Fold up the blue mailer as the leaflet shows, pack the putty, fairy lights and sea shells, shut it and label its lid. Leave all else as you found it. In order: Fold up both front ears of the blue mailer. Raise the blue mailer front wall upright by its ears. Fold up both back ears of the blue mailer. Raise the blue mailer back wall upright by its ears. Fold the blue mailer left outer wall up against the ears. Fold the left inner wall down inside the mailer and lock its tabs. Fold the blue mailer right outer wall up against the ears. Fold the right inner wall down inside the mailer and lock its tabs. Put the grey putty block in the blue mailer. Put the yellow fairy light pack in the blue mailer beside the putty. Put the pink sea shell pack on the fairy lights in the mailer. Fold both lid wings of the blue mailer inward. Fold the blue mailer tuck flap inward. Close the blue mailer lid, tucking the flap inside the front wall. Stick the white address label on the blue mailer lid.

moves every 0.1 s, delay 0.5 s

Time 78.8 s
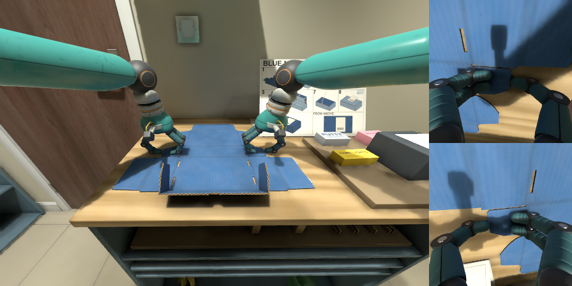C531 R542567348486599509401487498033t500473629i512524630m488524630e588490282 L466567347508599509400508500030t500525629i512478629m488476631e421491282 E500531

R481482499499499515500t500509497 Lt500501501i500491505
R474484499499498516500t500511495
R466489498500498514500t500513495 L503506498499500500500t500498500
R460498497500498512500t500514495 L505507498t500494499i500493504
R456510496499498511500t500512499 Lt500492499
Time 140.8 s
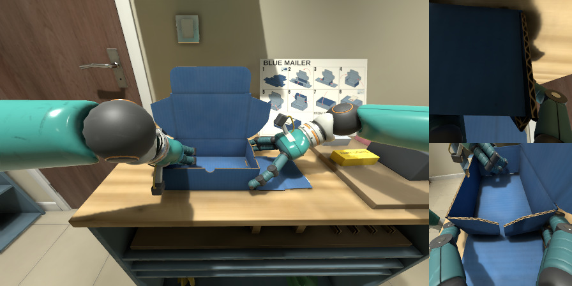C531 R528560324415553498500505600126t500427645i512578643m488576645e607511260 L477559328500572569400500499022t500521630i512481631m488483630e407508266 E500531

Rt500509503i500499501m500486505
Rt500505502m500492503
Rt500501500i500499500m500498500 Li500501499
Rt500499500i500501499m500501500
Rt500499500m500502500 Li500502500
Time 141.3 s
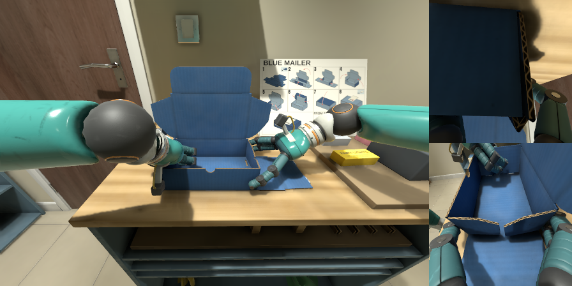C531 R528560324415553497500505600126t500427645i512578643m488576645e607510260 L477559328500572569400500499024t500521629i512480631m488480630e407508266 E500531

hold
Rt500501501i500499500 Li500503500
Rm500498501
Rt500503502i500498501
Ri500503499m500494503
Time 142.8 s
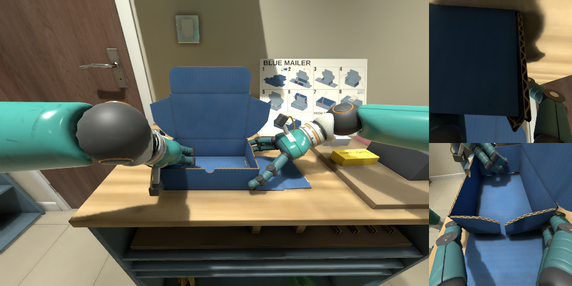C531 R528560324415553497500505600126t500429646i512577643m488578645e608510260 L477560328503571570400502502020t500520630i512480631m488485630e405508265 E500531

Rt500502501i500503499m500492503 L498500500t500491496i500508497m500510495
Rt500502501m500493503 L499501500501499501500t500491496i500507498m500511495
Ri500502499 L500502500501496504500t500491496m500512494
Rt500502501m500494502 L500503500501495505500t500489496i500509497m500513494e511503506
R501501500500500500500i500501499m500495502 L500503500501495504500t500489495m500513494
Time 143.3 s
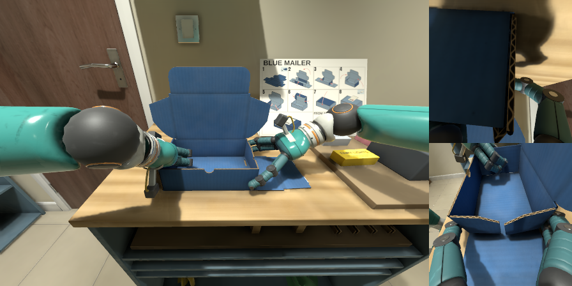C531 R528560324415553497499504600126t500427646i512579643m488577645e607511260 L476560328507571570400505505011t500515627i512485628m488488629e402508263 E500531

Lm500513494
Rt500506502i500499500m500494502
Rt500508503i500497502m500492503
Rt500509503i500496502m500491503
Rt500510503i500495502m500489504 L499504501
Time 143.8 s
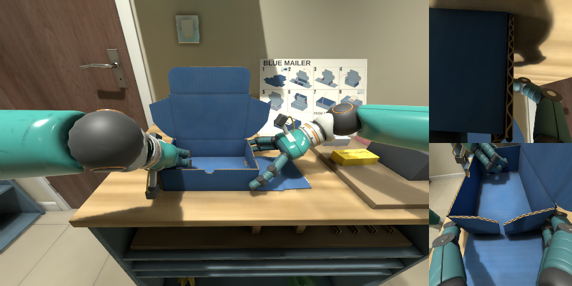C531 R528560324415553497500504600126t500425645i512582642m488577645e607511260 L476561328503570572400502502007t500513627i512488628m488490629e404509263 E500531

Rt500509503 L499508500501500500500t500491496i500505498m500511495
Rt500508503i500498501 L498512500501499501500t500492496i500504498m500510495
L498516500500499501500t500493497i500503499m500509496
Rt500507502i500500501 L499518499t500494498i500502500
R500500501t500505502i500501500m500490504 L499520499499499501500t500494498i500503500m500507498
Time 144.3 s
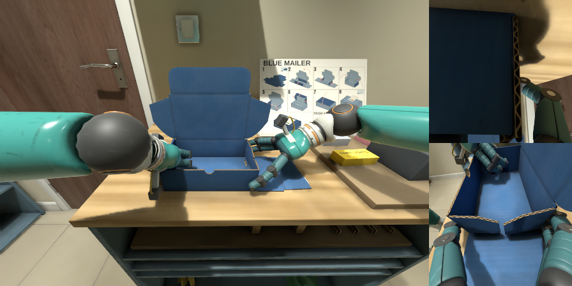C531 R528560324415553497499504600126t500426645i512580642m488577645e607511260 L476561328500569572400500500006t500513628i512489629m488490630e405509264 E500531

Rt500503501i500501499m500492503 L498522499
Rt500502501i500501499 L498521499501499501500t500494498i500502499
Rt500501501m500493503 L498520500t500495498
Ri500502499 Lm500506497
Rt500501500i500502499
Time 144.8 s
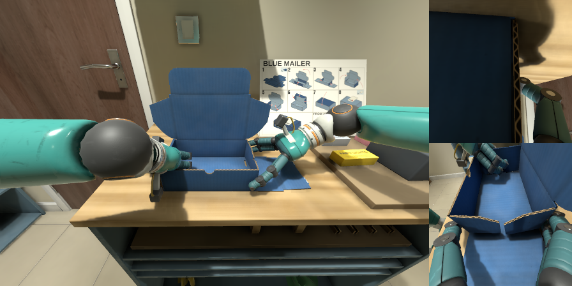C531 R528560324415553497499504600126t500427646i512579643m488577645e607511261 L476562329500568573400500500005t500512627i512490628m488491629e405510264 E500531

Rt500503501i500501500m500491504
Rt500504501i500499501m500490504
Rt500505502i500498501m500489504 Lt500495498i500501500m500505498
L498520501t500496498m500504498
Rt500504501 L498522501t500497499i500499500m500504499
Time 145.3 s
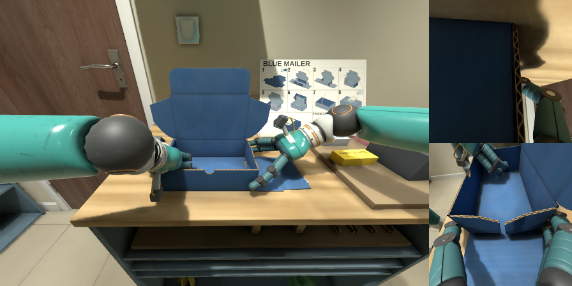C531 R528560324415553497499504600126t500425646i512581642m488578644e607511261 L476563328499571570400499500005t500513628i512490628m488491630e406510265 E500531

Rt500503501m500490504 L498523501t500498499m500503499
Li500499500
hold
Lt500498499
Rt500502501i500501500 Lt500498500i500499501
Rm500491503
Rt500501501i500502499m500492503 L497520502m500502500
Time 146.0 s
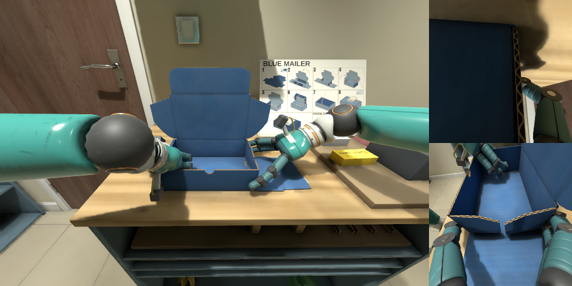C531 R528560324415553498500504600126t500427646i512580642m488578645e607511261 L476564328500572569400500500006t500513628i512490629m488491630e406510265 E500531

L497516501508498501500t500498500
L497512501t500499500m500501500
Rt500503501 L498508501508499500500i500499500
Rt500504501i500499500 L498505501
L498502501
Rt500506502i500498501m500492503 L498501501t500498499m500503499
Rt500508503i500497502m500490504
Rt500510503i500495502m500488504 L499502500
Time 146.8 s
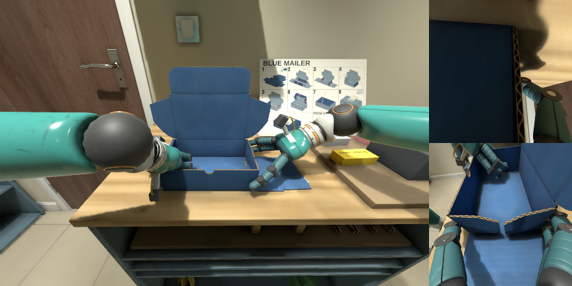C531 R528560324415553497500504600126t500425645i512582642m488577645e608511260 L476563328500573569400500500007t500514629i512489629m488491631e406509265 E500531

Lt500499500
Rt500509503i500495502
hold
Rt500510504m500487505
Ri500496502
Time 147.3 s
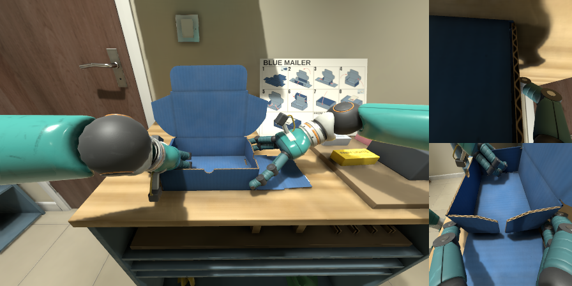C531 R528559324415553498500504600126t500425645i512582642m488577645e608510260 L475562328500570572400500499008t500514629i512488630m488490631e405510264 E500531

hold
Rt500508503i500497502m500488505
Rt500507502i500498501m500488504
Rt500505502i500499501m500491503
Rt500502501i500499500m500497501
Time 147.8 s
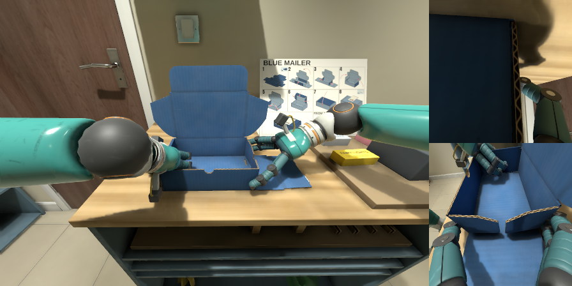C531 R528560324415553498500504600126t500426645i512580642m488577645e608510260 L475562328499569573400500499008t500514629i512488630m488490631e405510263 E500531

Rt500499500i500500499m500501500
R500501499t500499499i500501499m500502499
hold
R500501499t500501500
hold
Ri500498501
Rm500498500
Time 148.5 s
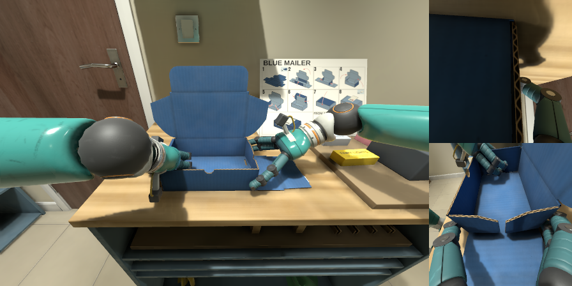C531 R528560324415553498500504600126t500424645i512581642m488578645e608510260 L475562328499569573400500499008t500514629i512488630m488490631e405510263 E500531

Rt500503501i500497501m500498500
Rt500499500i500502499m500498501
Rt500502501i500500501m500496502 L499504499
Rt500506503i500497502m500493504 L499507500m500504498
Rt500512504i500492503m500490504 L499510500
Rt500509504i500493503m500492504 L499513499501499501500
Rt500507503i500496502 L498515500
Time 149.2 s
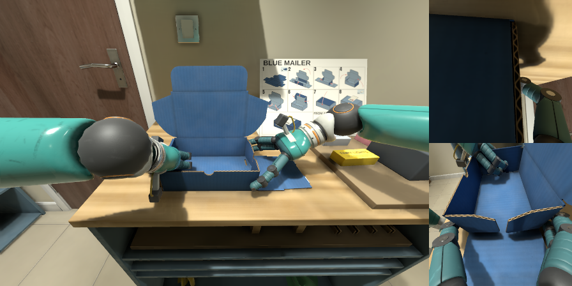C531 R528560324415553497500504600126t500422644i512583641m488580643e608510260 L475562328499569573400500499008t500514629i512488630m488490631e405510263 E500531

Rt500504502m500493503 L498517500
Rt500503501 L497520500503499501500
Rt500501501i500499501m500495502 L497519500
Rt500499500i500501500m500496502
Rt500499499m500497501
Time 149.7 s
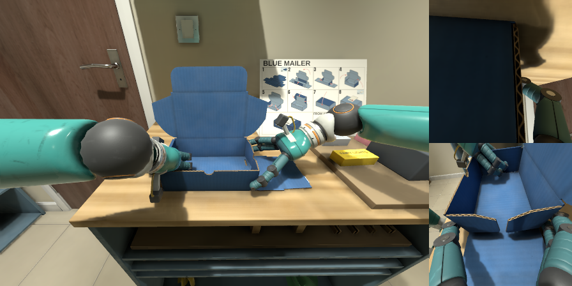C531 R528560324415553498500504600126t500425645i512582641m488579644e608511260 L476563328499569572400500499007t500514629i512488630m488490631e406511264 E500531

Ri500501499m500498501
Rt500499499i500501499
hold
Ri500502499 Lm500502499
Rt500497499i500496503m500500499 L496514501506499501500t500499500m500501500
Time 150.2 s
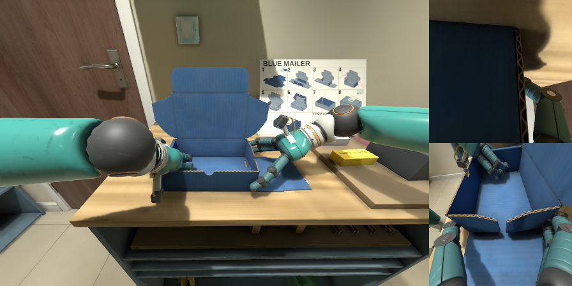C531 R528560324415553497500505600126t500423645i512582641m488579644e607511260 L476564328499572570400500499008t500514629i512488630m488491631e406511264 E500531

L497511501t500501500i500499500m500499500
Rt500498499 L497508501506500501500t500502500i500498500m500498500
Ri500496502 L497505500t500504500i500496500m500497500e497503496
L497502500506501500500t500505500i500495500m500496500e497501496
Ri500497502 L498499500505501499500t500509501i500491501m500488500
Ri500497502m500500501 L498490497496500499500t500507501
L499479495485500500500t500504500
